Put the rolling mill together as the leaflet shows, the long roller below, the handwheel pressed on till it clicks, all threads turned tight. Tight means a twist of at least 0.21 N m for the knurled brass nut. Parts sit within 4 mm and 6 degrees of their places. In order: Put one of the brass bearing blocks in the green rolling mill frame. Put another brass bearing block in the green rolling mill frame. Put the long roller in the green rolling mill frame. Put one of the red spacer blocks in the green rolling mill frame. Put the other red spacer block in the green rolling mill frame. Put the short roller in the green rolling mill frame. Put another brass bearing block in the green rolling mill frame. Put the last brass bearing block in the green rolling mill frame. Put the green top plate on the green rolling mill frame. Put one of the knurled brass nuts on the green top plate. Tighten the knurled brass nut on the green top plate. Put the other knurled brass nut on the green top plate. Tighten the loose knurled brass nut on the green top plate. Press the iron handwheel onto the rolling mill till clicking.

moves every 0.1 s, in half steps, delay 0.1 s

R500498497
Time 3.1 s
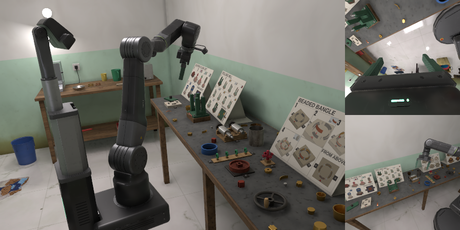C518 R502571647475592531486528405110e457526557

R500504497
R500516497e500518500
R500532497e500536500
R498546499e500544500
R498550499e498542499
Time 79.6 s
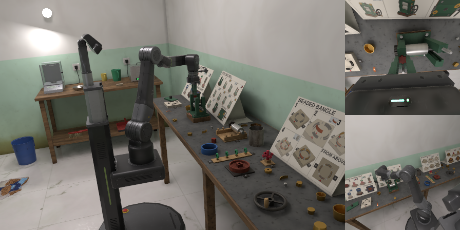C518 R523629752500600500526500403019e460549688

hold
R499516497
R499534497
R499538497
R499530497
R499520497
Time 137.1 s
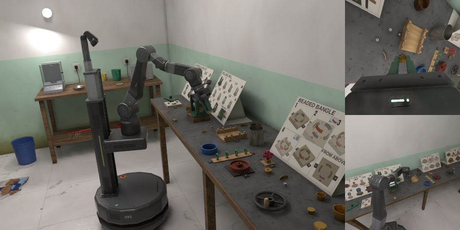C518 R539633671536589473553456428019e449553743

hold
hold
hold
hold
R496486528500504492500
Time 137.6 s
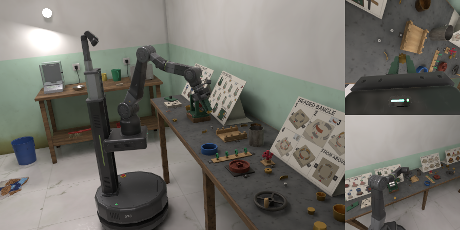C518 R539633671536589473553456428019e449553744

R495474556501510484500
R490458582502512478500
R489456594505514475500
R489458594507514477500
R491462584509512485500
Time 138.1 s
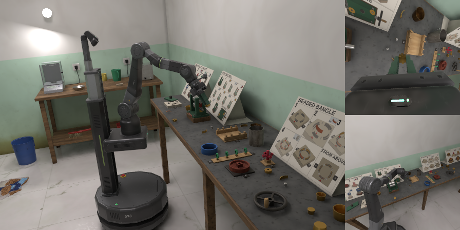C518 R537626687547583471540451423019e438547753

R490470569513510495500
R490476559516510503500
R488480559517510516500
R485478562522510525500
R484478562523510529500
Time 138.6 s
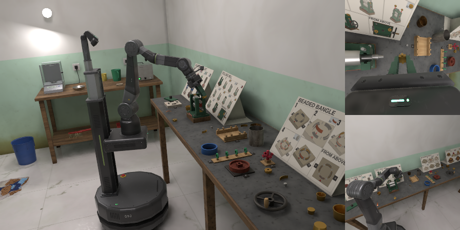C518 R535619705545586476530459414019e429544760

R484480560522510531500
R485482556522510533500
R485482552520510535500
R486484548518508532500
R487490544516506530500
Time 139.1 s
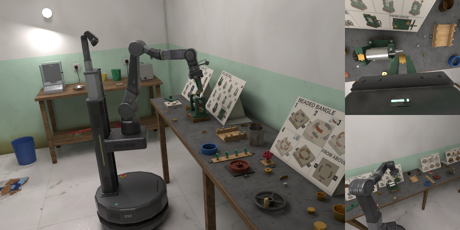C518 R531614722515599492528488405019e438546761

R489508533512506523500
R492524521507504514500
R494520509505502507500
hold
hold
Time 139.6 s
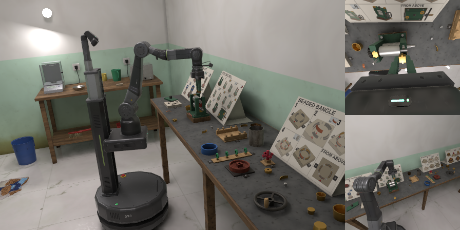C518 R529616728500600500526500403019e443547761

hold
hold
hold
R498500500
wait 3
R500518498
R503538495
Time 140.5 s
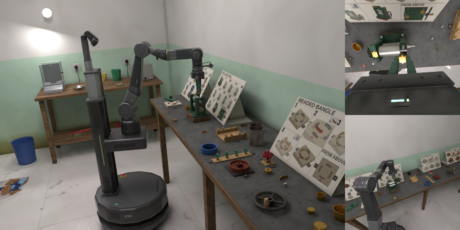C518 R529617728500600500526500403019e443548761

R503538495
R500526498
R498518500
R498516502
R498516502
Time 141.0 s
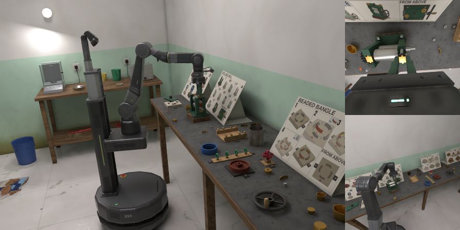C518 R530625727500600500526500403019e445548760

R498516502
R498510500
hold
R498498502
hold
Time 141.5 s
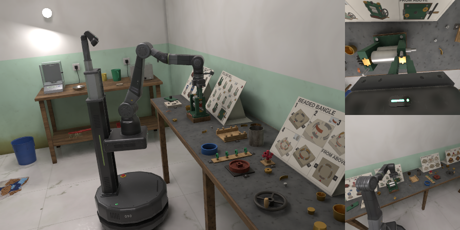C518 R530629727500600500526500403019e446549760

R498498502500500500510
hold
hold
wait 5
R498466500
R498434502500500500517
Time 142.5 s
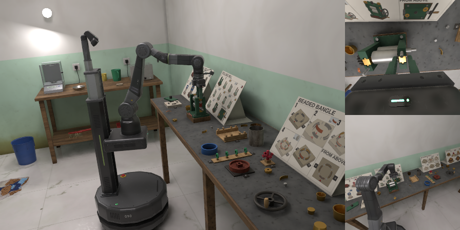C518 R530628727500600500526500403029e446549760

R490426510500504498500
R481440523502510498500
R470460539506518499500
R460478549510522500500
R460492547508522500500
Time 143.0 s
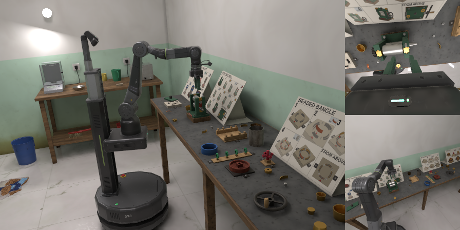C518 R526613733501600503516503401046e437545763

R462498546508522500500
R456504555510526502500
R448504567512530502500
R442506576514534503500
R440506578516536503500
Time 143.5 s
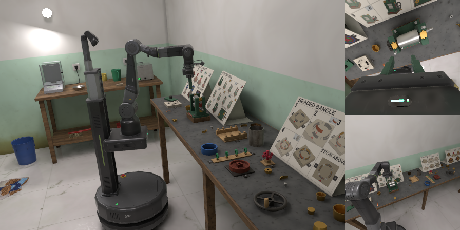C518 R515613746502599510495510401046e426543765

R442506578516536503500
R443506580516536503500
R445508581515536505500
R445510579517536507500
R447510579517536507500
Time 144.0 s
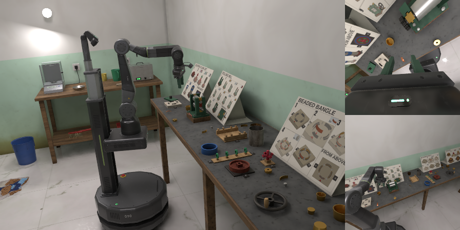C518 R499616769505597524459524412046e404541768

R451510580517534507500
R459512573515530509500
R467512565513528509500
R476512556513524507500
R482512551511520506500
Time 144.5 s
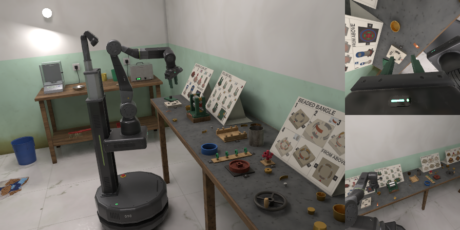C518 R488619789507594535434530431046e393541765

R482514560513522509500
R481520574514528511500
R483524584516532511500
R484528589518532514500
R486530589518532514500
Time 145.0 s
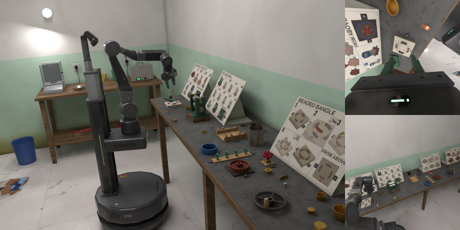C518 R484624805508590543419531451046e392542763

R490530590517532516500
R490530592519532516500
R492532592519530516500
R492532590519530518500
R495532589517530518500
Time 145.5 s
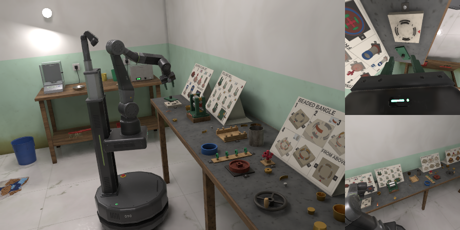C518 R480633832510583555404522484046e401541764

R496528581515526515500
R498526571515522515500
R498522561514520513500
R499522555512516511500
R499530557512516513500
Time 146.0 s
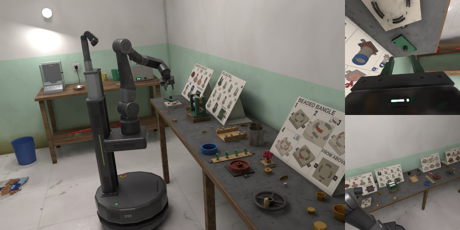C518 R479640851512577563401508508046e410541772

R500542561512516513500
R502550553509512508500
R503550535
R501532516502502502500
hold
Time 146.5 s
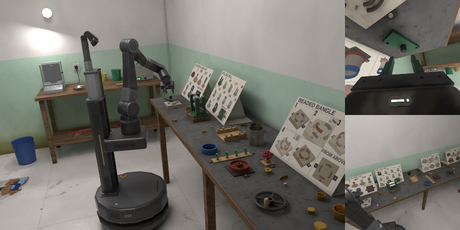C518 R480652864512573567402500518046e420543784

R500498498
hold
hold
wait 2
R501498496
hold
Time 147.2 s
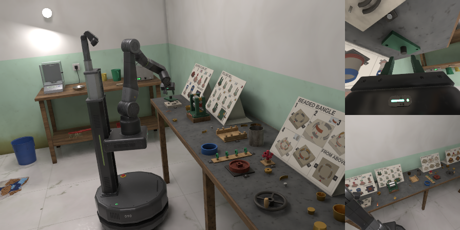C518 R480652864512573567402499518046e420543784

R500500498
hold
hold
R498514510500498500500
R496530522
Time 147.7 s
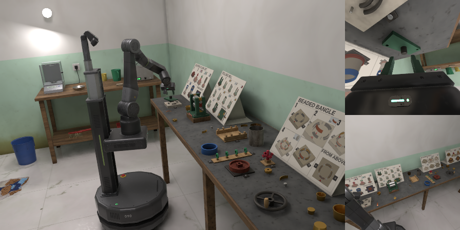C518 R480653865512573567402499518046e421543785

R496532522
R497520516
R500514510
R500514510
R502516511
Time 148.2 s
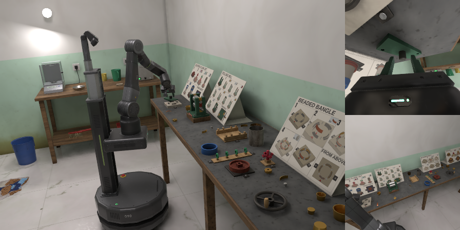C518 R480660870512573567402499518046e426545791

R502514511
R501508504
R500502500
hold
R500498498500500498460
R498498498500500498460
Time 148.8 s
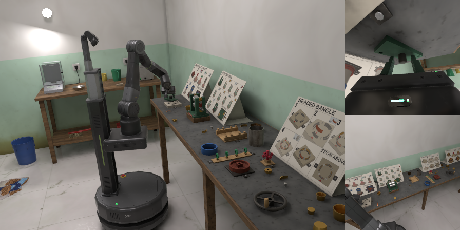C518 R480662871512573567402500518046e427546793

R498498498500500500460
hold
R500500500500500500460
hold
hold
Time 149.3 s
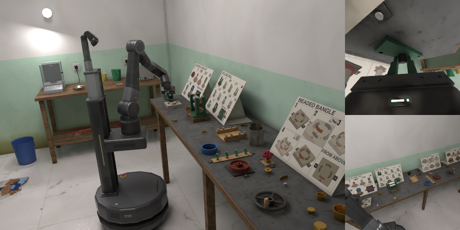C518 R480662871512573567402500518021e427546793

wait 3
R500466500
R499432496
R499400485
R498392471
R498408451502502500500
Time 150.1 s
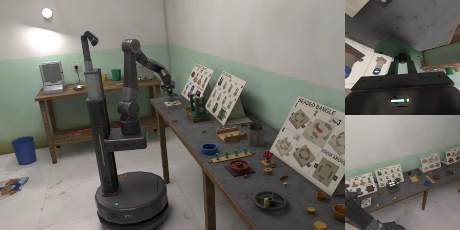C518 R480645868512574566402500517021e417542782

R498432436502504500500
R499460434500504498500
R496476436500504498500
R497480424500504500500
R498478408502506500500
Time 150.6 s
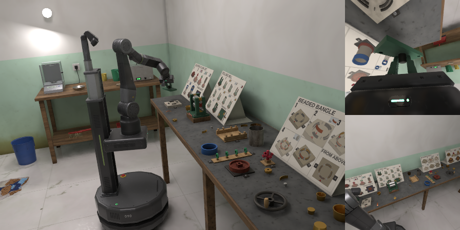C518 R479635851514574566402500521021e406541768

R498474396502506500500
R500474390500506500500
R500474386500506500500
R502476386500506500500
R506474387500506500500
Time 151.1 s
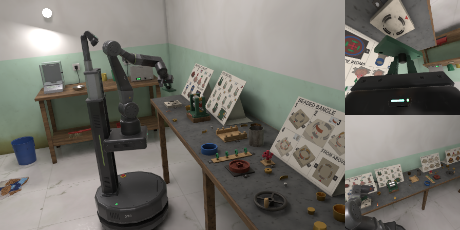C518 R479629825517574565403499526021e392542760

R508474389500508500500
R511476392500508498500
R514478401500506498500
R516480418500504500500
R517484434500504500500
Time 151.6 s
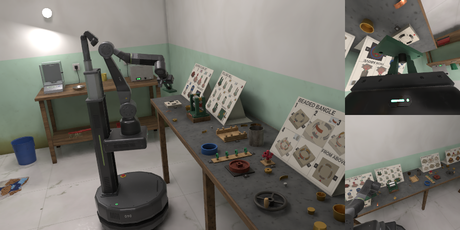C518 R481624797521574564405500531021e383543765

R524482433500504500500
R530480420500504500500
R541478408500506500500
R546476401500506498500
R551474398500506498500
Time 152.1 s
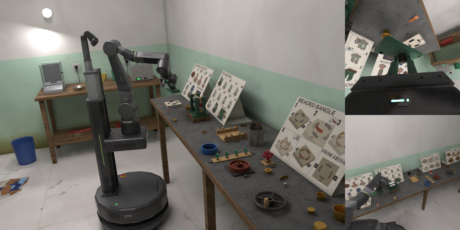C518 R490619774524574563407500536021e395541770

R555474399500506500500
R556476401500506500500
R556476401500506498500
R556474401500508498500
R558474405502508498500
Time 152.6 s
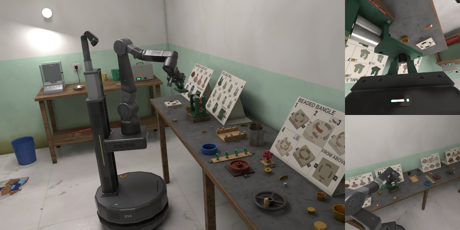C518 R504613747527575561409500541021e415541763

R552478414502506498500
R545482425500504498500
R539484438500504500500
R533490449500504500500
R524504460
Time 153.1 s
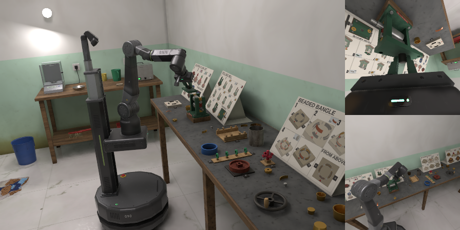C518 R516609728529574560411499545021e429544752

R516516471500502498500
R507512483
R501500496
hold
hold
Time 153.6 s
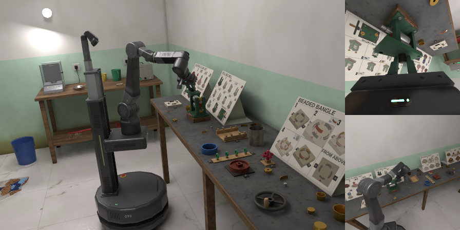C518 R519612723530574560411500546021e433546749

hold
hold
R495496503
R495496505
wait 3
R510494522502500498500
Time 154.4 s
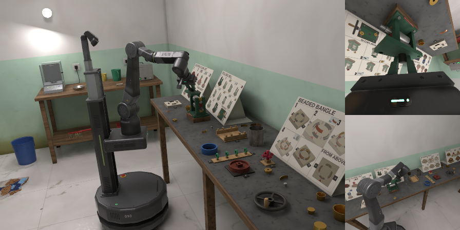C518 R519612724530574560411500546021e432546750

R520494545
R526494556
R525494556
R523494549
R518496542500500498500
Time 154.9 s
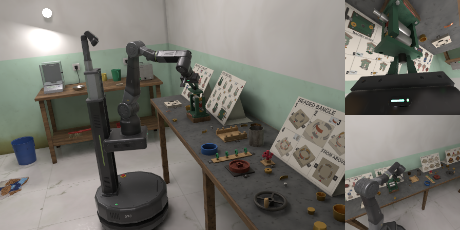C518 R525612737531574560411500546021e433545754

R509500526
R504506513
R499508504
R498510502
R496508499
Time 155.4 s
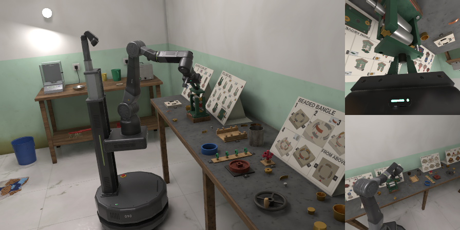C518 R527615741531574560411500546021e433545755

R496508499
hold
R498498502
hold
hold
R496506501
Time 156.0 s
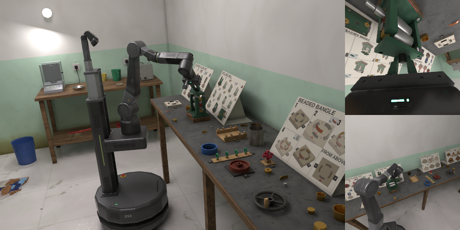C518 R527617741531574560411500546021e434545754

R496518501
R498518500
R498510500
hold
R496498501
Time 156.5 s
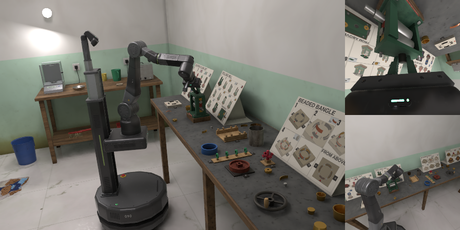C518 R527621741531574560411500546021e435546754

hold
hold
R498498502500500500517
hold
hold
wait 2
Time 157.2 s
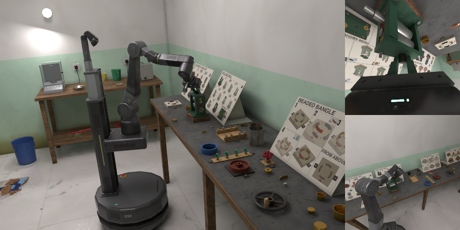C518 R527621741531573560411500546038e435546754

hold
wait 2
R492482488
R483464472
R477450461
R476448458
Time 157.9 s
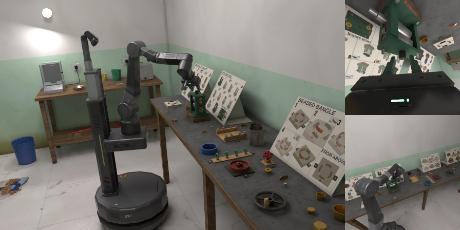C518 R524615735531573560411500546038e433545753

R479452463
R483462472497494495500
R491478486485466473500
R497492495472436447500
R500500500466420434500
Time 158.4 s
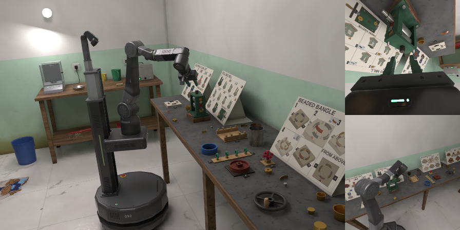C518 R521607729531574560406516530038e431545752

R498500502465416432500
R498498502465416432500
R497500504466422436503
R489510504472444458500
R481520504477468481500
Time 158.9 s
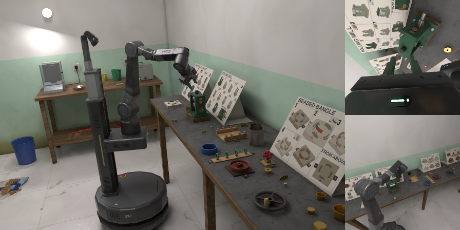C518 R520608729531575559441564451038e430545752

R473526505477476491500
R470530506475476493500
R468534508473476493500
R466534507475474493500
R466532507475472495500
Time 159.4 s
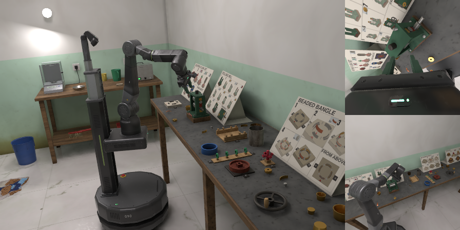C518 R514616730526584549457555428041e427543756

R466534505475474495500
R468534506476472495500
R466532505476472497500
R468534506476472499500
R466532507476470499500
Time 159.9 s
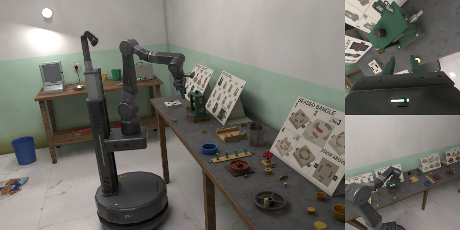C518 R504626732517593533483536408041e420542761

R466534505478470500500
R466532505478470500500
R468532506479470502500
R468532506479470504500
R468532506479470504500
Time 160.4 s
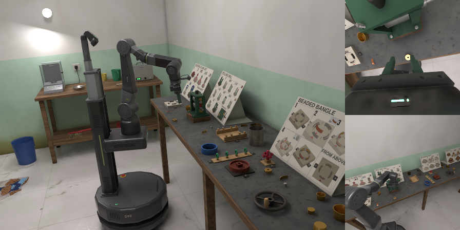C518 R496635733509598518510517402041e415541764

R466532505481470504500
R467534504480468506500
R469536504482470507500
R475548505485476505500
R481560504489482504500
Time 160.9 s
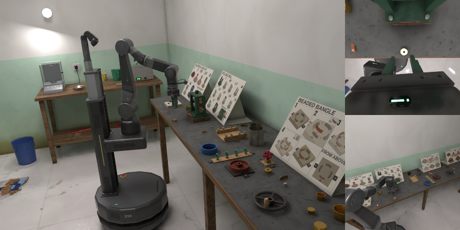C518 R488643734502600504534503406041e413541766

R489564502495488503500
R496558501498496502500
R498536500
hold
hold
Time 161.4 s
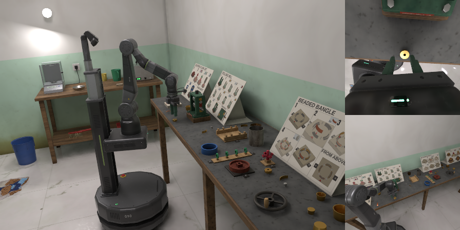C518 R486657735500600500540500408041e420542765

R500498502
R500502500
R501520496
R504536493500502500500
R504536493
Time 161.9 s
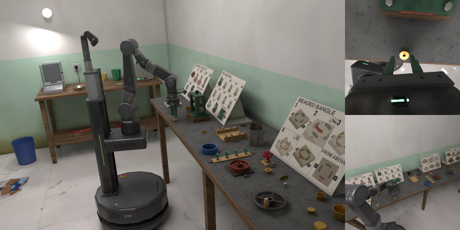C518 R486660734500600500540500408041e421542764

R501526496500502500500
R498520500
R500518500
R500510500
hold
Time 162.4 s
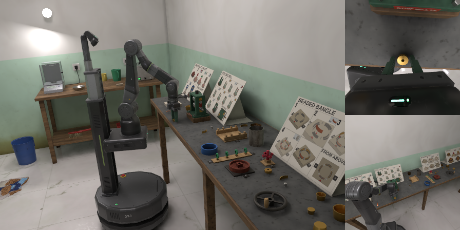C518 R487666733500600500539500408041e427543763

hold
R500500502500500500460
hold
hold
R498498500
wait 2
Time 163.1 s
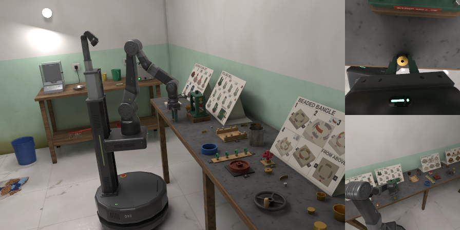C518 R487666733500600500539500408028e428543763

hold
hold
hold
R500500500
R500500498
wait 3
R500468500
R502432500
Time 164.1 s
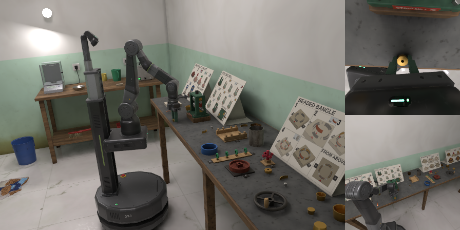C518 R487666733500600500539500408028e428543763

R502406502499498496500
R505398505497496493500
R517400507495492485500
R529414510493488476500
R534430513490484469500
